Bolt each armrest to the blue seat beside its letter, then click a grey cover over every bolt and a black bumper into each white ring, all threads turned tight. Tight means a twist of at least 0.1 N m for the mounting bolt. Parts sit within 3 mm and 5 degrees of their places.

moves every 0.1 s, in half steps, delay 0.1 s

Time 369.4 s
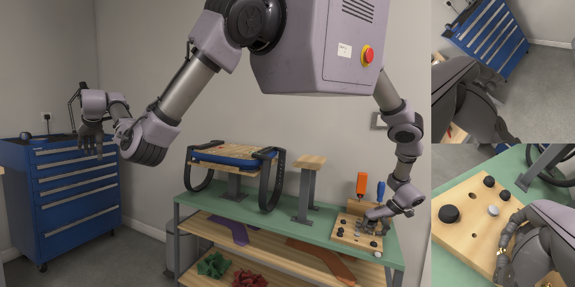C509 R671633482500600500413500550001t516534608i522556609m505543572r489540564l473537558e662515451 L390547466500600500555500416096t515512623i526395624m505394625r484394622l460398603e457523391

Rm500500497r500500497
Rt500503500r500501498l500501498
Rm500500498r500501498
R502490501l500501499
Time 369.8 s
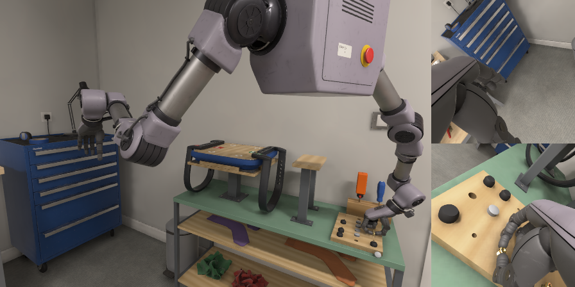C509 R671633482500600500413500550000t515534608i522555609m505543569r489541561l473538556e662515451 L390547466500600500555500416096t515512623i526395624m505394625r484394622l460398603e457523391

R499474502499500502500
R499446502497498503500
R492422503496496505500
R483408511489488511500
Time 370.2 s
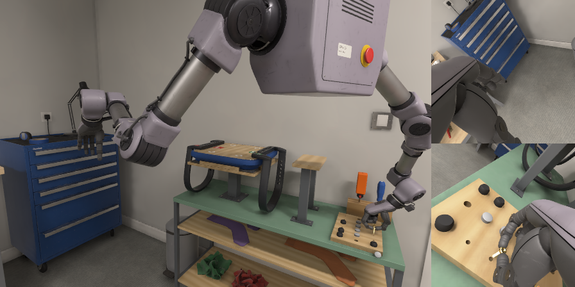C509 R670623482499600498413500549000t515534608i522555609m505543569r488541561l473538555e672503447 L390547466500600500555500416096t515512623i526395624m505394625r484394622l460398603e457523391

R472402517481480516500
R465404523476474518500
R465410523474474518500
R463412522474474518500
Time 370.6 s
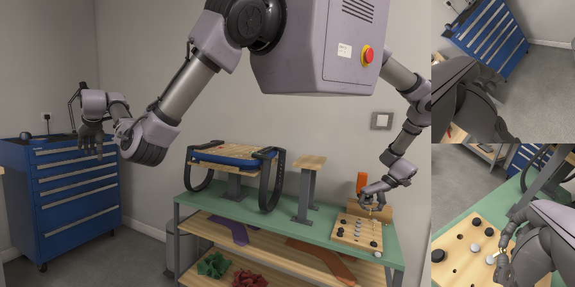C509 R663603486489598482406496535000t515534608i522555609m505543569r488541561l473538555e680485458 L390547466500600500555500416096t515512623i526395624m505394625r484394622l460398603e457523391

R462414526475474516500
R459414527473474515500
R455412528471474514500
R452410531472474513500
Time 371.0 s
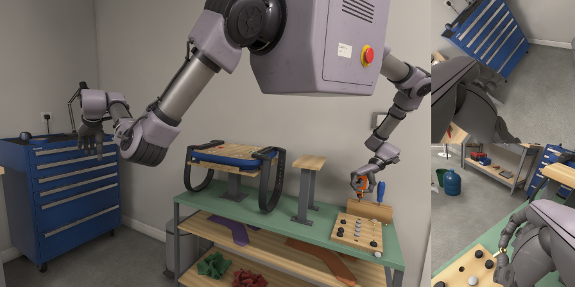C509 R654585490485591461402491517000t515534608i522555609m505543569r488541561l473538555e678473473 L390547466500600500555500416096t515512623i526395624m505394625r484394622l460398603e457523391

R448410534474476511500
R445412537475478510500
R441412542477480508500
R439420547483484504500
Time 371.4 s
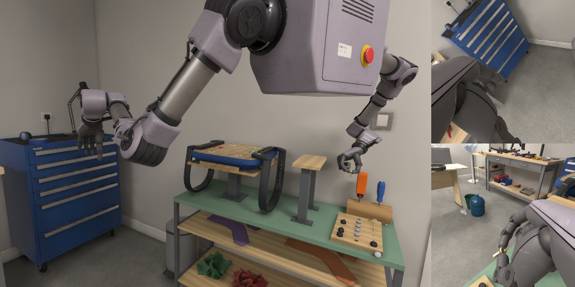C509 R643566497487581443401487503000t515534608i522555609m505543569r488541561l473538555e672463487 L390547466500600500555500416096t515512623i526395624m505394625r484394622l460398603e457523391

R432430553489490500500
R425442561496498494500
R422458564504506491500
R419472570511512489500
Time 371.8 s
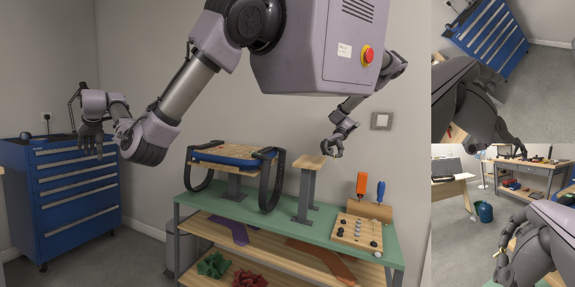C509 R628553509492579440400491500000t515534608i522555609m505543569r488541561l473538555e669458492 L390547466500600500555500416096t515512623i526395624m505394625r484394622l460398603e457523391

R420484574514518486500
R424490580519522484500
R429492584523526485500
R433492590525530486500
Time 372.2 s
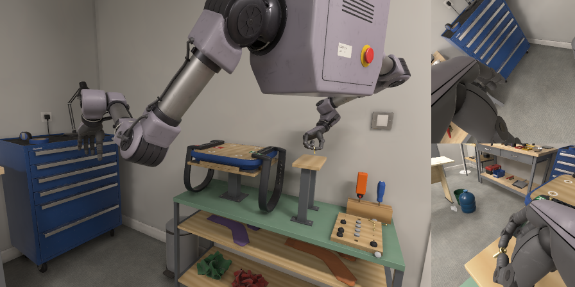C509 R612550526494587451401501514000t515534608i522555609m505543569r488541561l473538555e671468487 L390547466500600500555500416096t515512623i526395624m505394625r484394622l460398603e457523391

R439494590525530486500
R446492589524530488500
R453492589524532488500
R460492587523532490500
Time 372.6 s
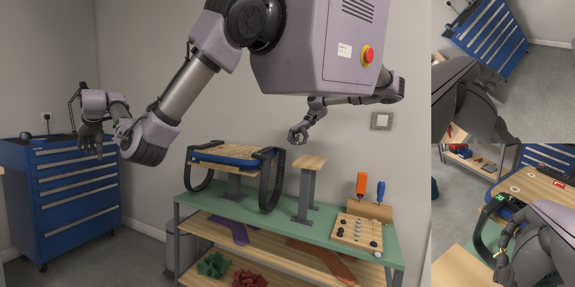C509 R600548545494594467407506535000t515534608i522555609m505543569r488541561l473538555e667486486 L390547466500600500555500416096t515512623i526395624m505394625r484394622l460398603e457523391

R462492586523532490500
R466494588523532490500
R471496587523534490500
R473500586521534491500
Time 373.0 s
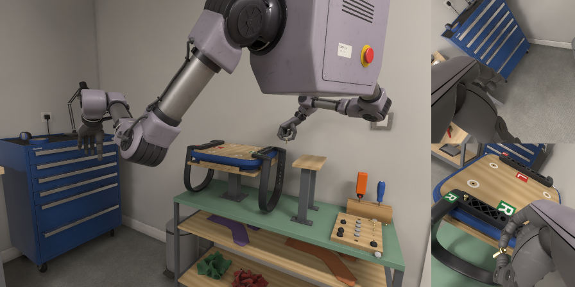C509 R593546564495598483418505557000t515534608i522555609m505543569r488541561l473538555e653503488 L390547466500600500555500416096t515512623i526395624m505394625r484394622l460398603e457523391

R475502587519534490500
R475506587518534488500
R476510589518534488500
R478516586516532487500
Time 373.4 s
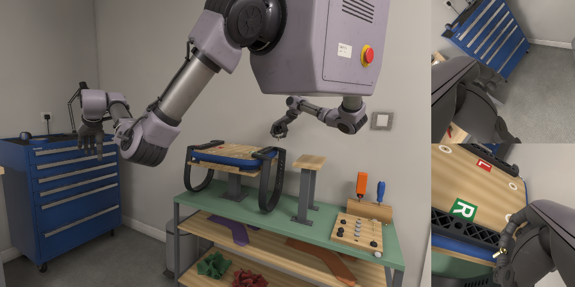C509 R588546583499600496435502576000t515534608i522555609m505543569r488541561l473538555e632514493 L390547466500600500555500416096t515512623i526395624m505394625r484394622l460398603e457523391

R479524576515530489500
R483536549510520491500
R491544522505510493500
R498532506
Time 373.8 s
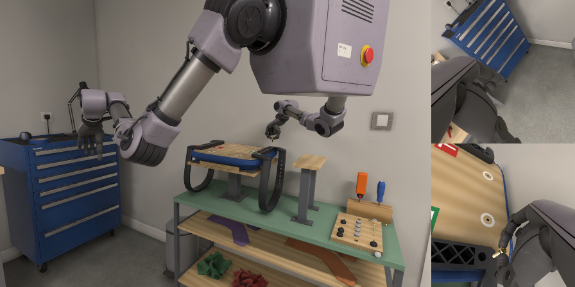C509 R584552595504600503447500585000t515534608i522555609m505543569r488541561l473538555e616517497 L390546466500600500555500416096t515512623i526395624m505394625r484394622l460398603e457523391

R500516500
hold
hold
hold
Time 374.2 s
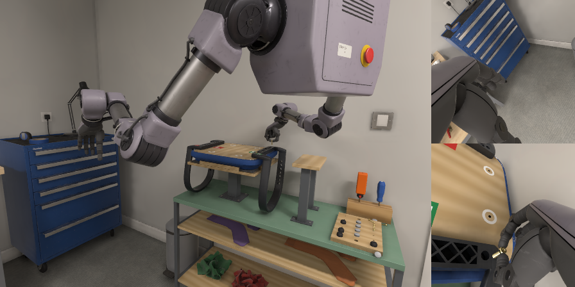C509 R584554595505600503447500585000t515534608i522555609m505543569r488541561l473538555e615518496 L390547466500600500555500416096t515512623i526395624m505394625r484394622l460398603e457523391

hold
R495508492500500504500
R491518486501502509500
R492526486501502509500
R496528494500500504500
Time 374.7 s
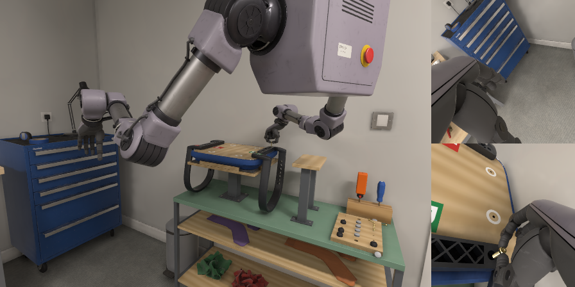C509 R583557593501600503448498586000t515534608i522555609m505543569r488541561l473538555e617519494 L390547466500600500555500416096t515512623i526395624m505394625r484394622l460398603e457523391

R499520502
R499512502
R501506503
R501504503i500498499
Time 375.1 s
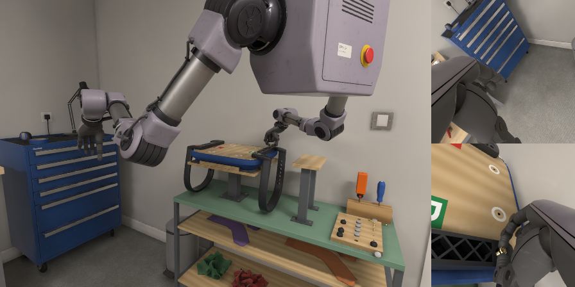C509 R583560593500600503448497585000t515534608i522555609m505543569r488541561l473538555e616520493 L390547466500600500555500416096t515512623i526395624m505394625r484394622l460398603e457523391

Rt500501500i500499500
Rt500499500i500501500
hold
Rt500499500i500501500
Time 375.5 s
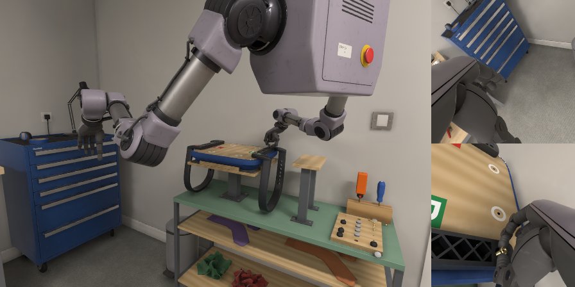C509 R583560593500600503448497585002t515533608i522556610m505543569r488541561l473538555e616520493 L390547466500600500555500416096t515512623i526395624m505394625r484394622l460398603e457523391

Rt500499500i500501500
Rt500496500i500503500
Rt500495500i500504500
Rt500497500i500505500m500500502r500500502l500500501
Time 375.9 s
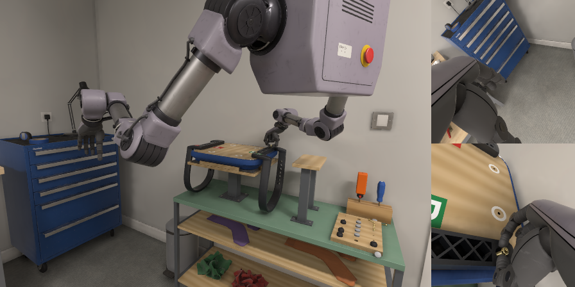C509 R583560593500600503448497585006t515530608i522559610m505543569r488541561l473538555e616520493 L390547466500600500555500416096t515512623i526395624m505394625r484394622l460398603e457523391

Rt501500500m500500504r500499503l500499503
Rm500500504r500499504
Rm500500503l500499503
Rm500500502r500500502
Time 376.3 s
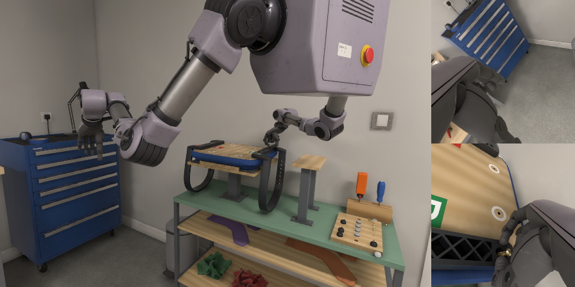C509 R583560593500600503448497585008t516530608i522562610m505543573r489540565l473537559e616520493 L390547466500600500555500416096t515512623i526395624m505394625r484394622l460398603e457523391

Rl500500501
Rr500500501
Rt500499500i500502500
R503500503498502499500
R503502508496504500500i500501500
R505502510496506500500
R505500508496506500500
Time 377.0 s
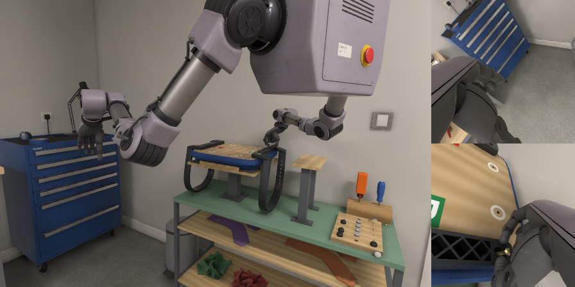C509 R583560594500600501450499586010t516529608i522564610m505543574r489540566l473537559e615519495 L390547466500600500555500416096t515512623i526395624m505394625r484394622l460398603e457523391

hold
hold
R500500500
Rt500504500i500496500
Rt500505500i500495500
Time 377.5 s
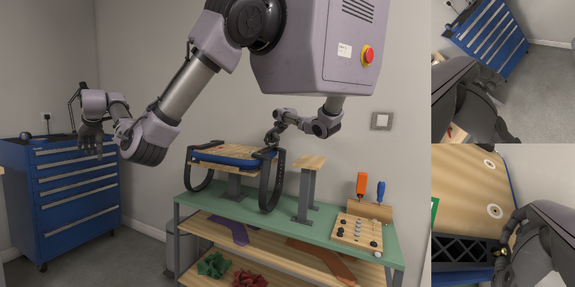C509 R584560595500600500451500587009t516529608i522564610m505543574r489540566l473537559e614518496 L390547466500600500555500416096t515512623i526395624m505394625r484394622l460398603e457523391

Rt500505500i500495500
Ri500495500
Rt500502500i500495500
Rt500502500i500495500
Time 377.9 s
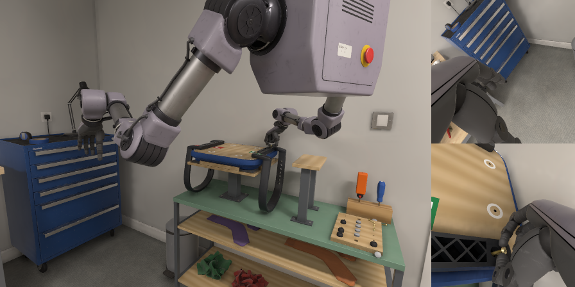C509 R584560595500600500451500587001t516534609i522557610m505543574r489540566l473537559e614518496 L390547466500600500555500416096t515512623i526395624m505394625r484394622l460398603e457523391

Rt500499499i500499499
Rt500501498i500499498m500500498r500500498l500500499
Rm500500497r500500497l500500498
Rt501503499i500497499m500500497l500500497
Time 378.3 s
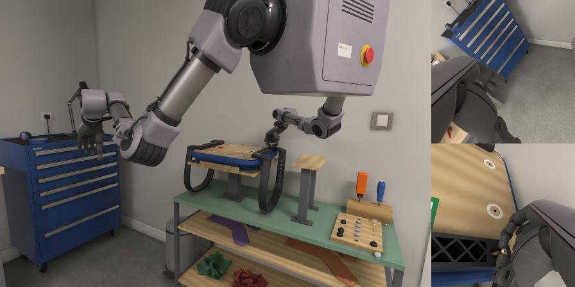C509 R584560595500600500451500587000t515534608i522556609m505543573r489540565l473537559e614518496 L390547466500600500555500416096t515512623i526395624m505394625r484394622l460398603e457523391

Rm500500497r500500497
Rr500501498l500501498
Rm500500498r500501498
Rl500501499
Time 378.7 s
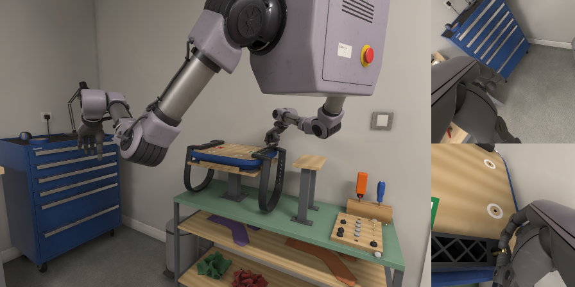C509 R584560595500600500451500587000t516535608i522555609m505543569r489541561l473538556e614518496 L390547466500600500555500416096t515512623i526395624m505394625r484394622l460398603e457523391

R497496497
R495494496
R494494493t500502500
R494496493i500498500
